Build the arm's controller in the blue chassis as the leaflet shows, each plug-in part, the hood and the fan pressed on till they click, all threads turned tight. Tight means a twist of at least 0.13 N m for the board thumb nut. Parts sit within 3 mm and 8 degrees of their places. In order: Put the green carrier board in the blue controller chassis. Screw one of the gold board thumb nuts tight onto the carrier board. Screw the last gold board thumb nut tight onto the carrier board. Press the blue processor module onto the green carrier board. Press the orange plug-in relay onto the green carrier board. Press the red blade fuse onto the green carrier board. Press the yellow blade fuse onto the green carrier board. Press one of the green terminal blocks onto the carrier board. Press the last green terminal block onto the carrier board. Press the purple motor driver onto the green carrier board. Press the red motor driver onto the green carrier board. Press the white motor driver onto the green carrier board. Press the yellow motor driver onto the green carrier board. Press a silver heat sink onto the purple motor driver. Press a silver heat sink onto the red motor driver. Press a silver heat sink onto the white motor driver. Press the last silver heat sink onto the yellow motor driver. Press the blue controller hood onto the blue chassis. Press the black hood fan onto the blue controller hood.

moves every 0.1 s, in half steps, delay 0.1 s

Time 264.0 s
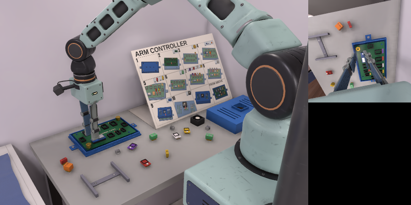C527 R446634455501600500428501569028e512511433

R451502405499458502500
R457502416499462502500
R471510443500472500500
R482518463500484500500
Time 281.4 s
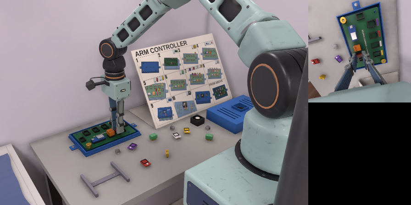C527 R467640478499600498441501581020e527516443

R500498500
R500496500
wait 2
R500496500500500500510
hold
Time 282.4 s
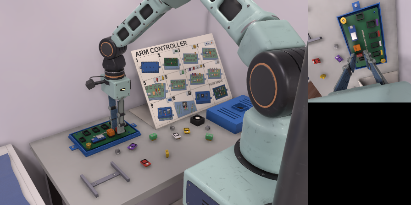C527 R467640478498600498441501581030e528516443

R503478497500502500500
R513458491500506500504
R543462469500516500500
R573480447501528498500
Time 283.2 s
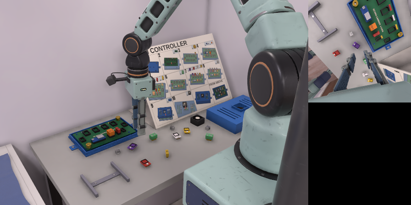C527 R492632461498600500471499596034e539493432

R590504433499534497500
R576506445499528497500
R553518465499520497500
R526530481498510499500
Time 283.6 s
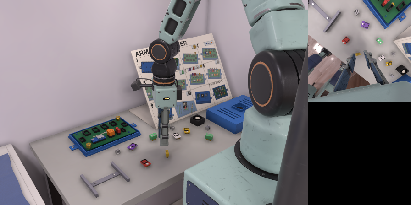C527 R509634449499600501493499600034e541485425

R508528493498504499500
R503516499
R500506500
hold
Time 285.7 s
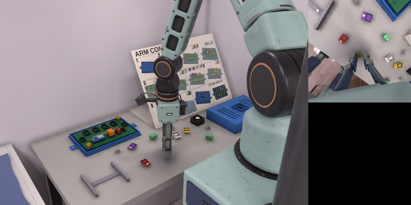C527 R509644448500600500494500600020e535492430

R500478500
R497456501
R489438510500496500500
R473436525498488499500
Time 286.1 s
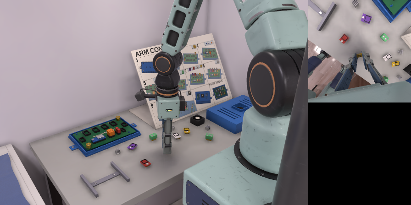C527 R509638449500600500494500600020e540487426

R447456548498478499500e523506513
R425484567498468499500
R416500578498464499500
R416502578500464500500
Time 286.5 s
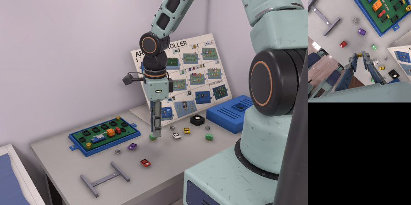C527 R496630460501600499475501597020e541493432

R417500574501464503500
R417502574501464503500
R427506568502468501500
R440510554502474501500
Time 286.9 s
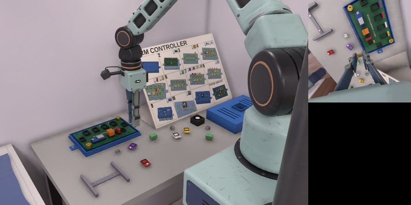C527 R478630476501600498450502587020e534507440

R465522532504484502500
R484532515
R496526505502498501500
R499512502
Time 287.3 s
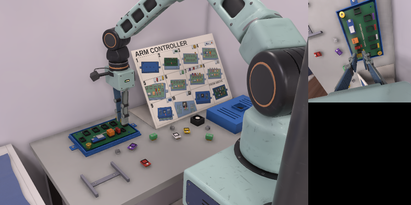C527 R471635482500600499442501581020e530514443

R501506498
R501504498
hold
hold
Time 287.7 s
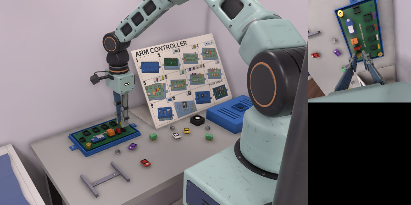C527 R471637482500600499442501581020e530515443

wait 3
R500506500499500502500
R501510498
R500510500499500502500
R500508500
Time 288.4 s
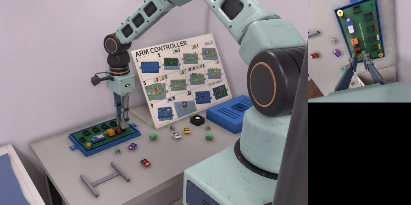C527 R471638482499600498442501581020e530516444

R500510500
R500512500
R500510500
hold
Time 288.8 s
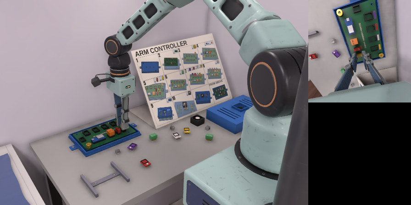C527 R471639482499600498442501581020e530516444

hold
R500518500
R500526500
R501528498
R501528498
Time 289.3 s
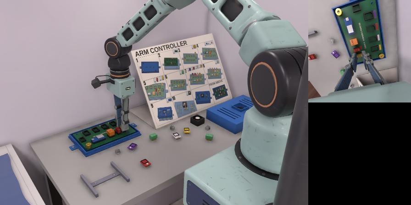C527 R471640482499600499442500581020e529517444

hold
hold
R501516498
R501506498
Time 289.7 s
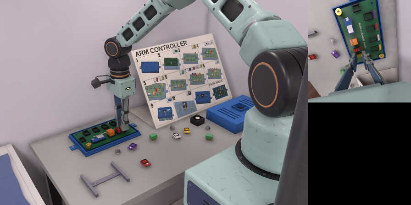C527 R471640482499600499442500581020e529517444

R501500498
R501496498
hold
hold
R500496500500500500510
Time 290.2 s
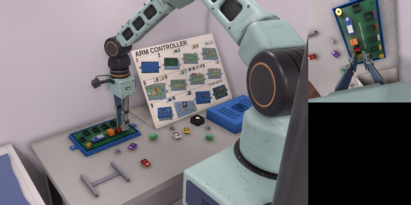C527 R471640482499600498442501581020e530517444

hold
hold
hold
hold
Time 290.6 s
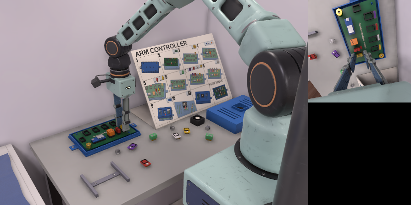C527 R471640482499600498442501581030e530516444

hold
R503480499500502500500
R508460497500510500507
R521460492500536500500e519462487
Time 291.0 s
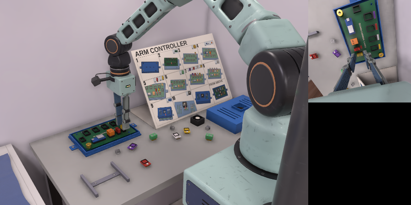C527 R472635482499600499444500583031e531513443

R539476487500562500500
R549490485500576500500
R550498483500580500500
R550502483500582500500
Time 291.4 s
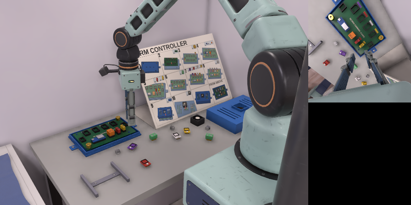C527 R481632479498600500495500600037e534504438

R550500483498582499500
R550500483498582499500
R550500483498580499500
R544500485498572499500
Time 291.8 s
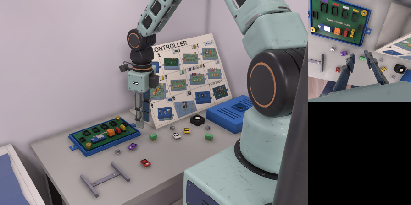C527 R492632475499600500554501584037e534496433

R539504487501564498500
R526518492501544498500
R513528495498524499500
R507526499
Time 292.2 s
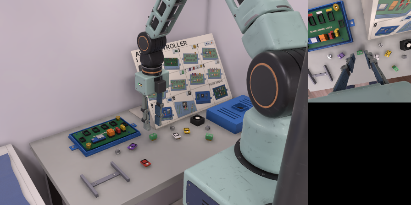C527 R498636473500600500580500560037e532495432

R502514501500502500500
hold
R501502498
R500502500
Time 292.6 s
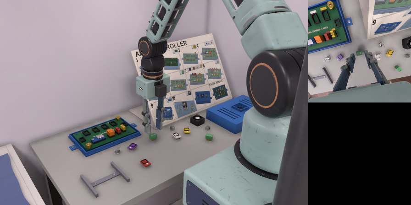C527 R499638473500600500580500559037e532497433

hold
R500500500
hold
R500502500
R499514497
R497526497
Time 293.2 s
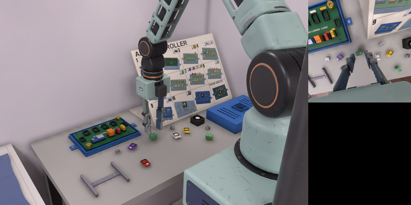C527 R499638473500600500580500560037e531497433

R496528498
R498522499
R500512500
hold
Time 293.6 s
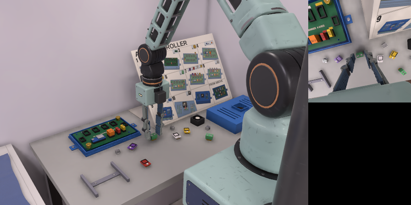C527 R498644473500600500580500560037e530500435

hold
R500500500500500500463
hold
hold
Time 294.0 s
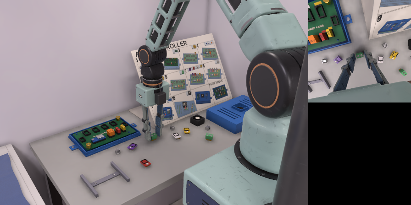C527 R498644473500600500580500560024e530500435

hold
hold
hold
hold
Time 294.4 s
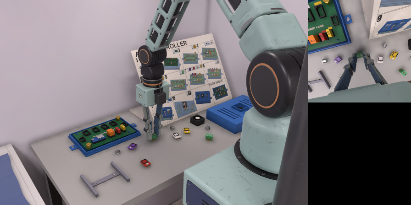C527 R498644473500600500580500560023e530500435

hold
R500478500
R498456499500502500500
R483436499500514500500
R462436496498530499500
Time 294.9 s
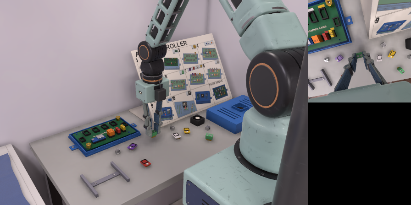C527 R498637473500600500581500558023e531495431

R430460494498550499500
R402486493500570500500
R391500492500580500500e421524481
R391500492500580500500
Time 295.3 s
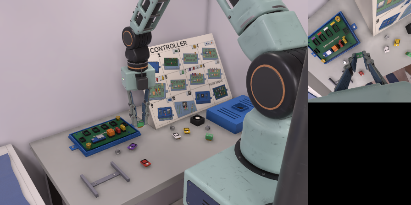C527 R481630471500600500598500518023e517496426

R394500491500580500500
R392500490501580503500
R393500493501580503500
R396500492501578503500
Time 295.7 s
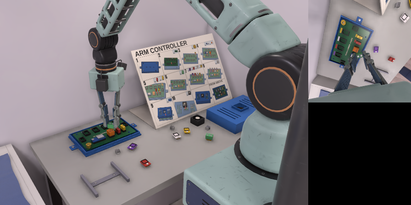C527 R458630469501600499591499459023e501504420

R405504492500570500500
R422510493500558500500
R453522496501536503500
R480532500501516503500
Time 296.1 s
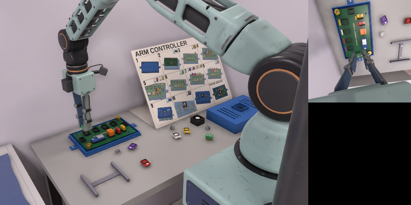C527 R439632468501600498562498421023e490514416

R495526502
R500514500
R500504500
R500502500
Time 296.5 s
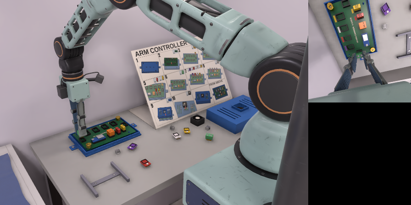C527 R438636468500600499559499419023e489517416

hold
hold
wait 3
R504504502500502500500
R505508503501502498500
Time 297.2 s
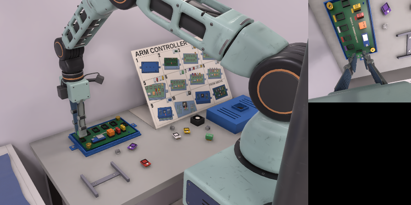C527 R438637468500600499558499419023e489517416

R504510502
R500508500
R500506500
R502506501
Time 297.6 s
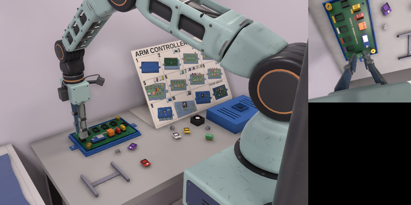C527 R439639468501600499558499419023e489518417

R500510500
R500512500
hold
R502506501
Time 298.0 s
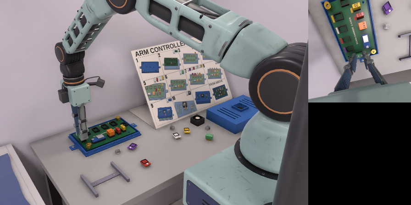C527 R439640468501600499558499419023e488519417

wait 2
R500514500
R500520500
R502528501
R502532501
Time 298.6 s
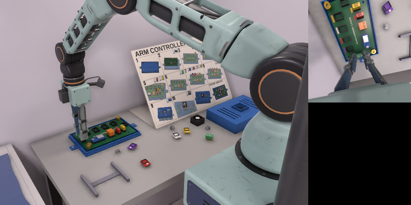C527 R438640468501600499558499419023e488520417

hold
hold
R502518501
R502506501
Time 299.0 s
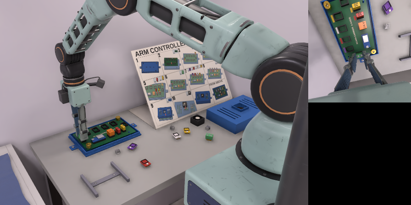C527 R438640468501600499558499419023e488520417

R502500501
R502496501
hold
hold
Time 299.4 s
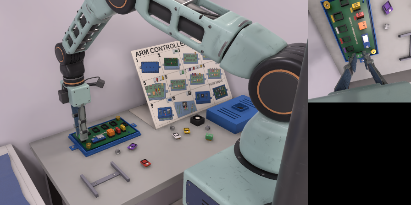C527 R438640468501600499558499419023e488519417

R502496501500500500510
hold
hold
hold
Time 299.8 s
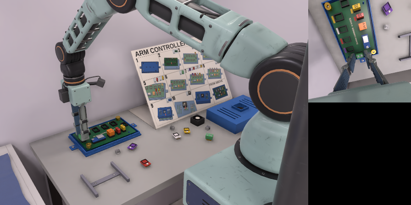C527 R439640468501600499558499419033e488519417

hold
hold
R506478501
R520458500500496500504
R556462502500490500500
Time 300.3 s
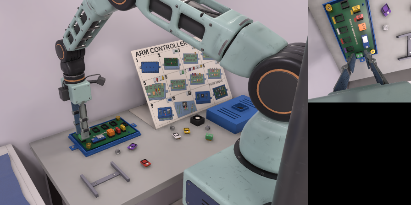C527 R441635468501600499559499419033e490515416

R594484501500486500500
R617496505500484500500
R622498503500482500500e566446519
R623500501498482499500
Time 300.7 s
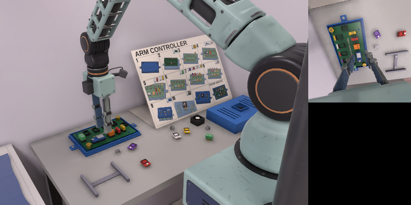C527 R463633469500600500568500427037e502501418

R626500503499482497500
R622500503501482498500
R624500504501482498500
R624500504498482499500
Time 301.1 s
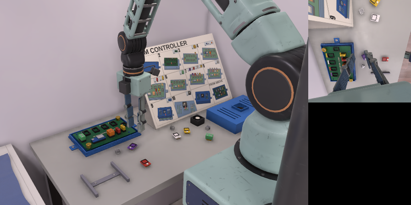C527 R491633470500600501578500437037e517493422

R622500503498484499500
R623502501499484497500
R622500503499482497500
R624500504500482500500
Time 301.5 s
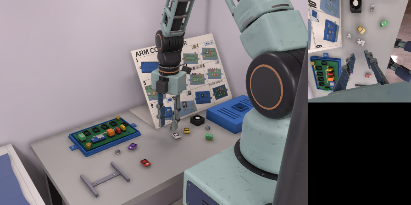C527 R518633470500600500586500448037e533488426

R622500503500482500500
R614502502501484498500
R600504502499486497500
R568516500498490499500
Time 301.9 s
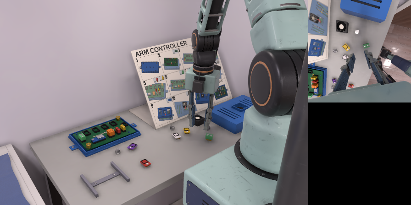C527 R542633471500600500591500459037e549487427

R537526501
R514524502501498498500
R504512500
R500506500
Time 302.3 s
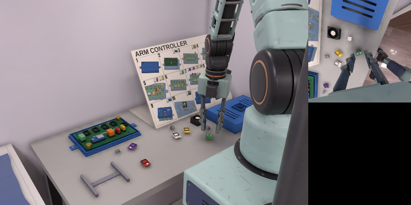C527 R547637471500600500592500462037e552489430

hold
R500502500
hold
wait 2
R498514499
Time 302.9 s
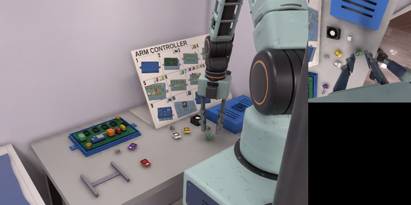C527 R547638471500600500592500462037e552490431

R496528500
R496530500
R497524501
R500512500
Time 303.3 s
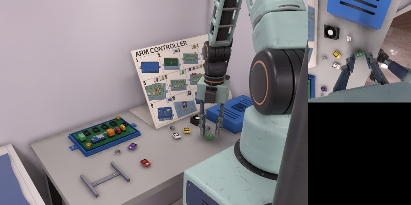C527 R546643471500600500592500462037e551494434

R500504500
hold
R500500500500500500463
hold
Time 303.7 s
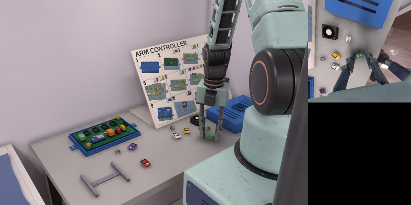C527 R546644471500600500592500462034e551494434

hold
hold
hold
hold
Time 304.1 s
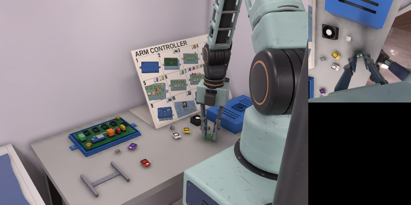C527 R547644471500600500592500462023e551494434

hold
hold
R500476500
R493452501e508466473
R462444507500506500500
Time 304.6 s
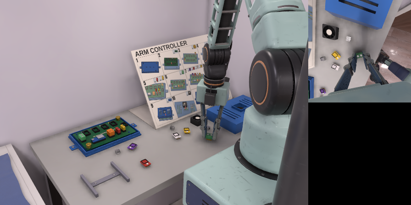C527 R546640472500600500592500462023e551490431

R427454515500514500500
R397472523498520499500
R383488525498524499500
R377496527500524500500
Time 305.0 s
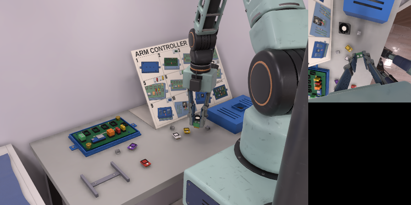C527 R529632475501600500587499451023e538489428

R377496529500524500500
R380496531499524502500
R380498535501526503500
R383498539502526501500
